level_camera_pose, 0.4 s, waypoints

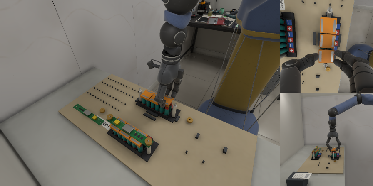R 90 416 417, 1 100 1, 57 -1 82, 46, tips 0 -35 176, 15 34 178, -15 34 178. Base. Camera 529, -3 67 74, 100 5 0
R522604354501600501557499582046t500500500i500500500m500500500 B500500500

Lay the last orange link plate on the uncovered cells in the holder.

R522605354501600501560499580031t500505499i500496499m500496499
